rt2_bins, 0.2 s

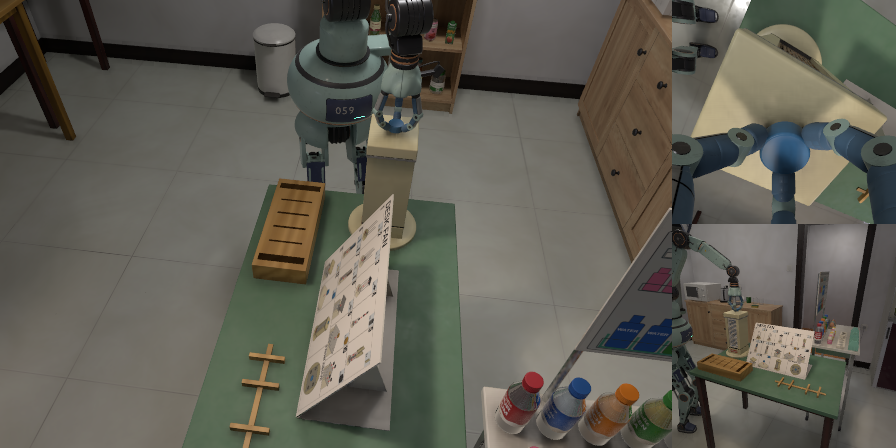R 468 16 349, 0 0 -100, 94 -34 0, 29, tips 0 -21 145, 19 12 146, -21 12 146. Base. Camera 1419 -348 1041, -68 16 -72, 21 98 3

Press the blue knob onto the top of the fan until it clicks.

0 128 128 126 128 128 128 229 128 128 128 128 129 128 129 128 127 128 128 128
